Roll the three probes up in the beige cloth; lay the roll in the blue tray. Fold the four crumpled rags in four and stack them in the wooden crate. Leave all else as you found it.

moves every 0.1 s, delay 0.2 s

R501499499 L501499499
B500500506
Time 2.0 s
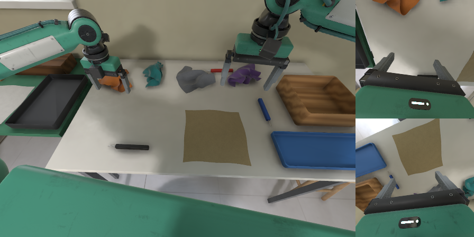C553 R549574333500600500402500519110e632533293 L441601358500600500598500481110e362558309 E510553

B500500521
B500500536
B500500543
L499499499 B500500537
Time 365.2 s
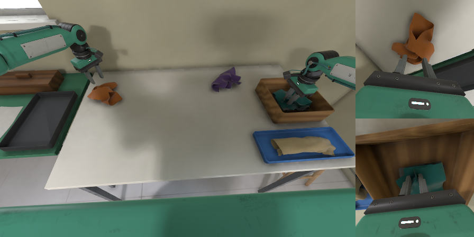C553 R637637376500600500488500599020e651558286 L403623400500600500445500417042e376551311 E497553

hold
hold
R499499499500500500497
hold
hold
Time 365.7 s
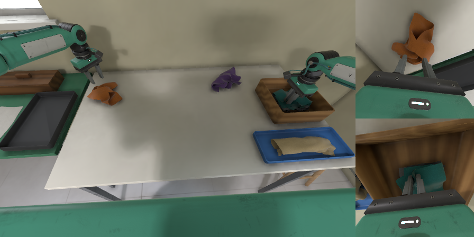C553 R637637376500600500488500599005e651558286 L403623400500600500445500417042e376551311 E497553

hold
R500498499500500500495
hold
hold
R499499499
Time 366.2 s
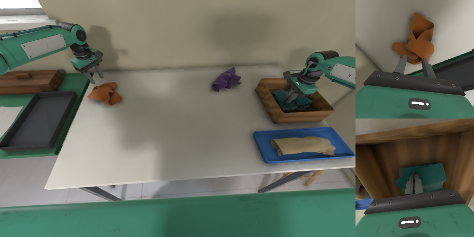C553 R637637376499600500488500599003e651558286 L403623400500600500445500417042e376551311 E497553

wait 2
R501486502
R504473505
R504467506
R504468506e496490507
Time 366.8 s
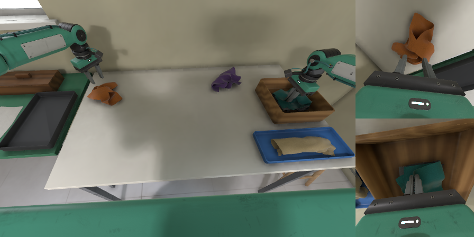C553 R638630378499600500488500599003e651557286 L403623400500600500445500417042e376551311 E497553

R504468506e495487508
R505468506e495489507 Le504499504
R504467505500500499500
R503466504
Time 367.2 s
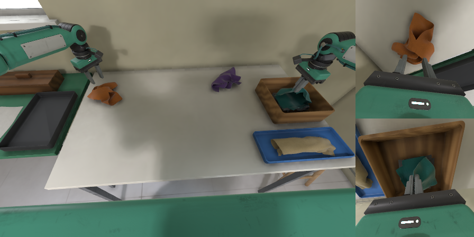C553 R640618380499600500488500599003e650552288 L403623400500600500445500416042e376550311 E497553

R502464502
R501462501
R500460500
R499459500
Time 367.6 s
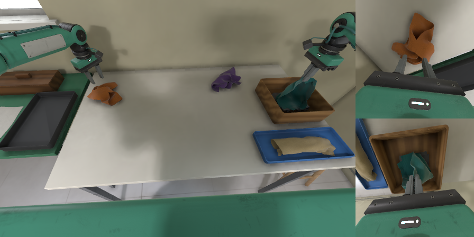C553 R641602382500600500488500599003e649549288 L403623400500600500445500417042e376550311 E497553

R499459499
R500459499
R500459499
R499459499e492483507
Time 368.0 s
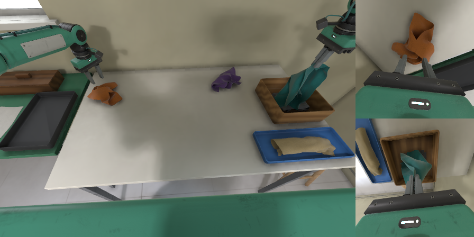C553 R642585382500600500488500599003e648544289 L403623400500600500445500417042e376550311 E497553

R499459499
R499461498
R499475498
hold
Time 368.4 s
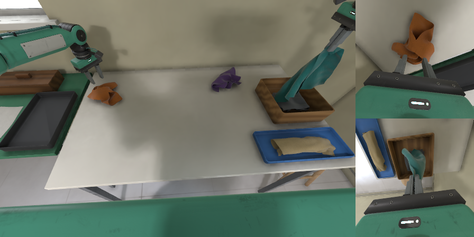C553 R641570382500600500488500599003e645537291 L403623400500600500445500417042e376550311 E497553

hold
hold
hold
hold
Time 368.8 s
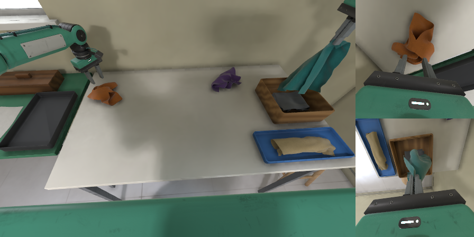C553 R641568382500600500488500599003e645537291 L403623400500600500445500417042e376550311 E497553

hold
hold
hold
hold
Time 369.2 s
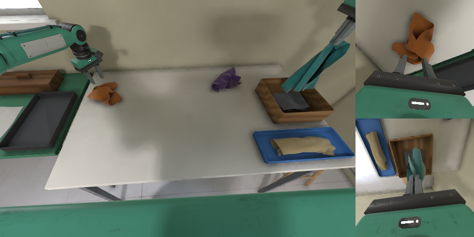C553 R641568382500600500488500599003e645537291 L403623400500600500445500417042e376550311 E497553

hold
hold
hold
hold
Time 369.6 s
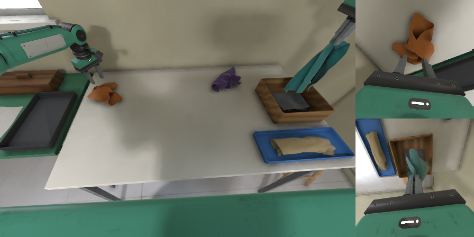C553 R641568382500600500488500599003e645537291 L403623400500600500445500417042e376550311 E497553

hold
hold
hold
hold
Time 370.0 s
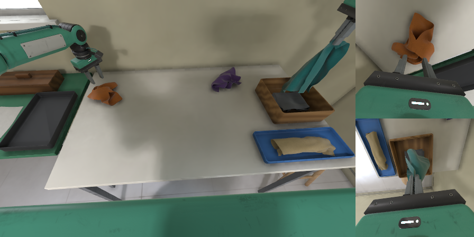C553 R641568382500600500488500599003e645537291 L403623400500600500445500417042e376550311 E497553

hold
hold
hold
hold
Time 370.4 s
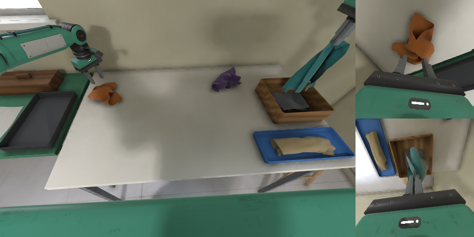C553 R641568382500600500488500599003e645537291 L403623400500600500445500417042e376550311 E497553

hold
hold
hold
hold
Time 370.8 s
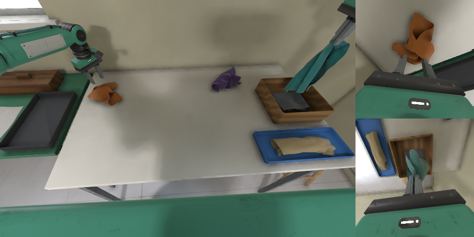C553 R641568382500600500488500599003e645537291 L403623400500600500445500417042e376550311 E497553

hold
hold
hold
hold
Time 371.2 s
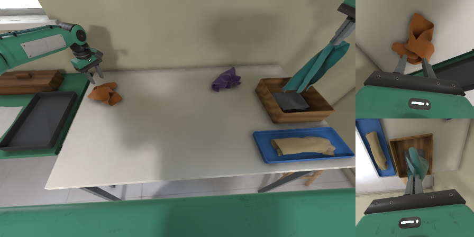C553 R641568382500600500488500599003e645537291 L403623400500600500445500417042e376550311 E497553

hold
hold
hold
hold
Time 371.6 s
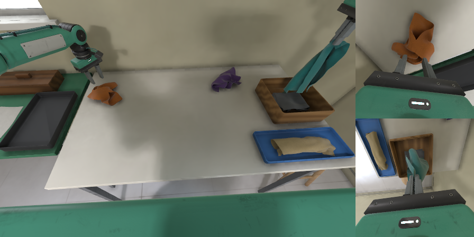C553 R641568382500600500488500599003e645537291 L403623400500600500445500417042e376550311 E497553

hold
hold
hold
hold
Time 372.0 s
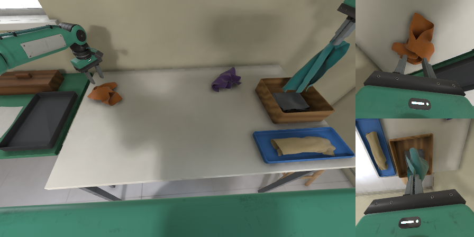C553 R641568382500600500488500599003e645537291 L403623400500600500445500417042e376550311 E497553

hold
hold
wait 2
R498496499 L501499498500500499500
R493485498 L507498493499498496500
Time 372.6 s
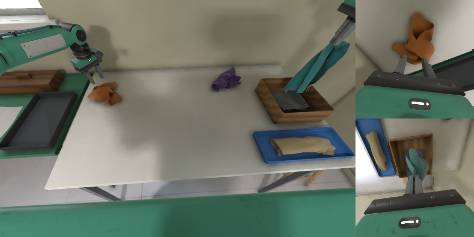C553 R641568382500600500488500599003e645537291 L403623400500600500445500417042e376550311 E497553

R487474497 L514496489498496494503
R483467496 L518495487498495492500
R482467495 L519495486498495492500
R480470495 L518496486498495492500
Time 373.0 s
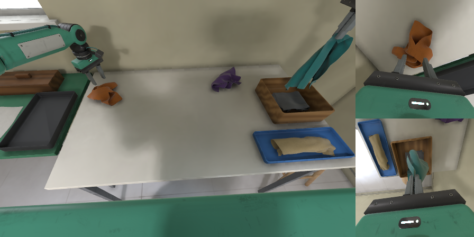C553 R636558381500600500488500599003e643533292 L409622396509600498450503414045e374551309 E497553

R477475495e491486506 L518495487498495492500
R470481494e492483503 L519495487498495492500
R463487492e493485501 L519495487498496492503
R457492491e493490503 L518495486498496491500
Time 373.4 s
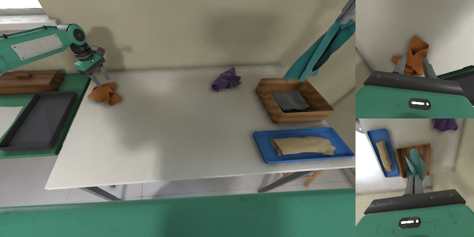C553 R628549380500600500488500599003e641528293 L417621391519598496456505410045e371551306 E497553

R454495490 L518496486498495491500
R453496490 L519495487498495492500e497501498
R453497490 L519495487498495492500
R453497491 L518494487498495492500
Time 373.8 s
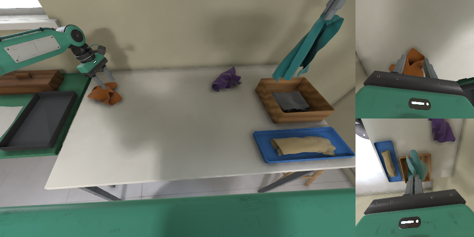C553 R609547376500600500488500599003e639524294 L425619386531595495463507407048e368552304 E497553

R453497490 L518495487497495492503
R454497490 L518495488498495492500
R456499491e486491511 L519495488498495492500
R458500492 L519494487498496492500
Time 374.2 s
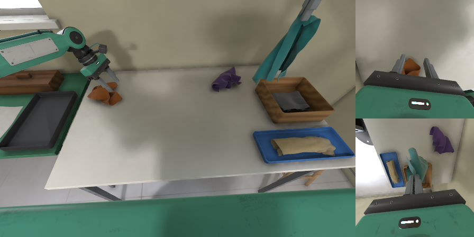C553 R587546373500600500488500599003e635522298 L433617380543590495472508404051e366554301 E497553

R460502491500501501500 L519494487498496491500
R462504492 L518495487498495492500e495502494
R464505492500502500500 L518494487498495492503
R464505492 L519493488498495492500
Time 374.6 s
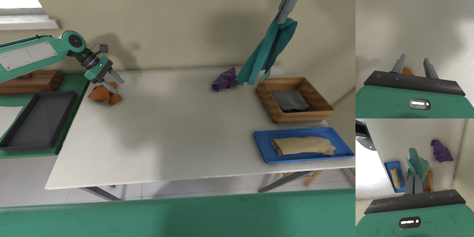C553 R572547370500600500489500599003e630519302 L440615375553585495479507403051e363555298 E497553

R464505493 L518494488498495492503
R464505493500501501500e482493513 L519494487498495492500
R464505492 L518495487498496492500
R464505492500501500500 L518494487498496492500
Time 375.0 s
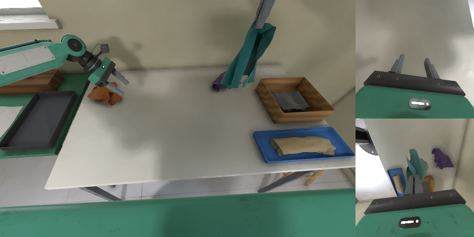C553 R554550367500600500491500600003e623517307 L449612370563577497488506401055e361557295 E497553

R464505492500501500500 L519494488498495492500
R464505493500502500500 L519494488498495492500
R464505492 L518494488498495491503
R464505492500501501500e476494512 L518494488498495491500
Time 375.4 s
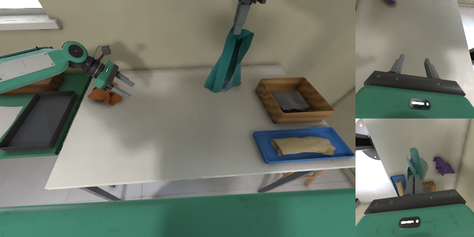C553 R539553365500600500493500600003e615515312 L457610365572569499495504400056e359559293 E497553

R464504492500501501500 L518494487498495492500
R465504492 L519494487498495492500e499504498
R467505493500501500500 L517494489498496493500e498503497
R479503495 L511496493499498496500e500503500
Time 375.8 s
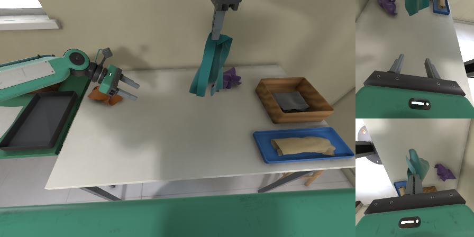C553 R525555362500600500494500600003e606513317 L464609360579561503502501400058e357562291 E497553

L504498497500499498500e500502500
hold
L502499499500500500500
hold
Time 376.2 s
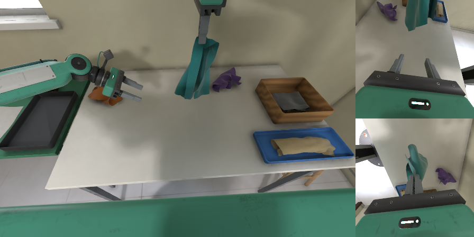C553 R520556361500600500495500600003e602512318 L466608359581558504505500400058e357563290 E497553

L500499499
R502500499
hold
hold
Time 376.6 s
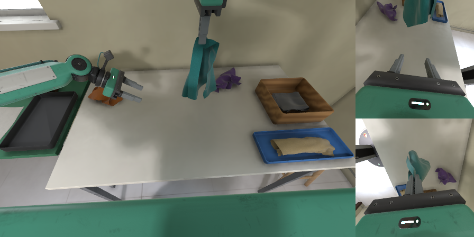C553 R520557361500600500495500600003e602512318 L466608359581558504505500400058e357563290 E497553

hold
L501499499
R501499499
hold
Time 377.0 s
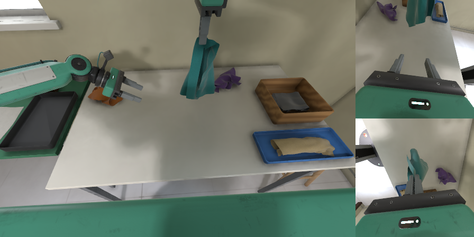C553 R520557361500600500495500600003e602512318 L466608359581558504505500400058e357563290 E497553

hold
hold
hold
hold
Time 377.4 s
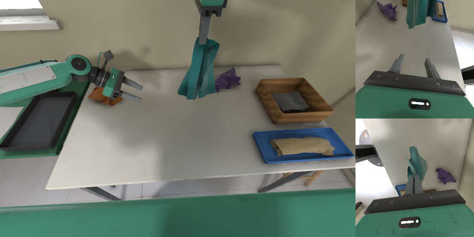C553 R520557361500600500495500600003e602512318 L466608359581558504505500400058e357563290 E497553

hold
hold
hold
hold
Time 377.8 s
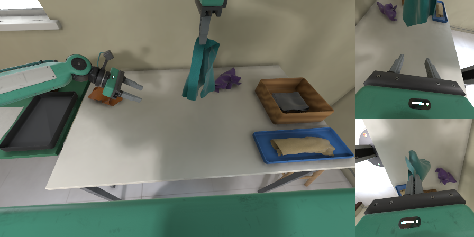C553 R520557361500600500495500600003e602512318 L466608359581558504505500400058e357563290 E497553

hold
hold
hold
hold
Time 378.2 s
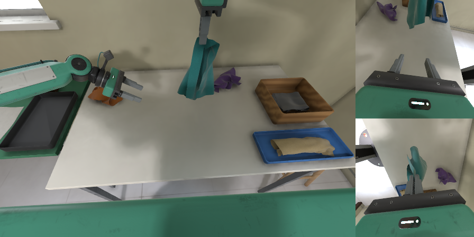C553 R520557361500600500495500600003e602512318 L466608359581558504505500400058e357563290 E497553

hold
hold
hold
hold
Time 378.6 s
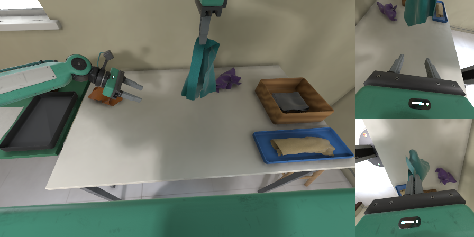C553 R520556361500600500495500600003e602512318 L466608359581558504505500400058e357563290 E497553

hold
hold
hold
hold
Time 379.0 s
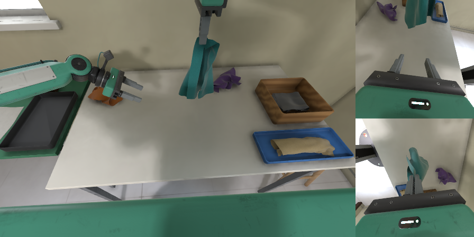C553 R520557361500600500495500600003e602512318 L466608359581558504505500400058e357563290 E497553

hold
hold
hold
hold
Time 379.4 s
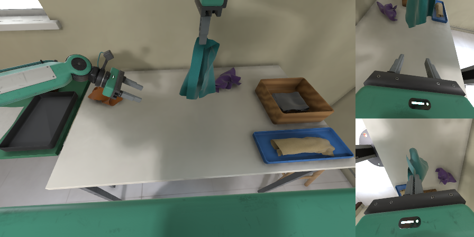C553 R520557361500600500495500600003e602512318 L466608359581558504505500400058e357563290 E497553

hold
hold
hold
hold
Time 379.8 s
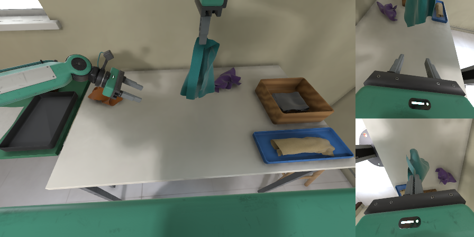C553 R520557361500600500495500600003e602512318 L466608359581558504505500400058e357563290 E497553

hold
hold
hold
hold
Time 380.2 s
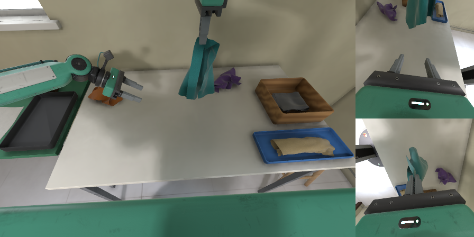C553 R520557361500600500495500600003e602512318 L466608359581558504505500400058e357563290 E497553

hold
hold
hold
hold
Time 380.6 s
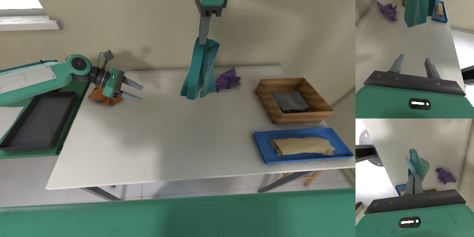C553 R520557361500600500495500600003e602512318 L466608359581558504505500400058e357563290 E497553

hold
hold
hold
hold
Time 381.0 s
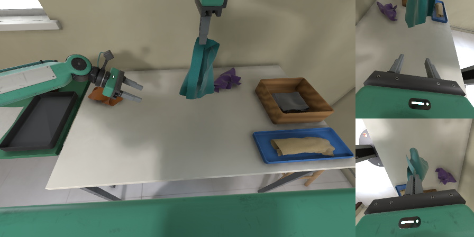C553 R520557361500600500495500600003e602512318 L466608359581558504505500400058e357563290 E497553

hold
hold
hold
hold
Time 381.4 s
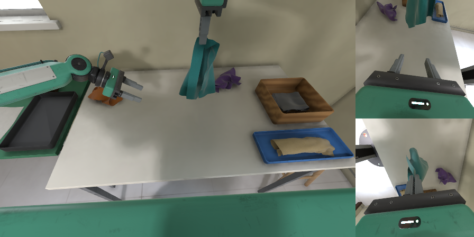C553 R520557361500600500495500600003e602512318 L466608359581558504505500400058e357563290 E497553

hold
hold
hold
hold
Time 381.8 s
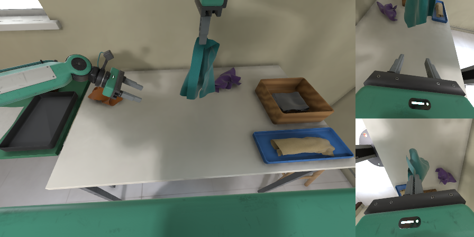C553 R520557361500600500495500600003e602512318 L466608359581558504505500400058e357563290 E497553

hold
hold
hold
hold
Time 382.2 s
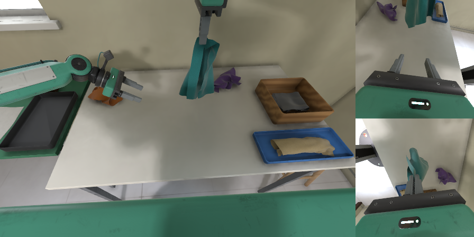C553 R520557361500600500495500600003e602512318 L466608359581558504505500400058e357563290 E497553

hold
hold
hold
L518492490500496499492
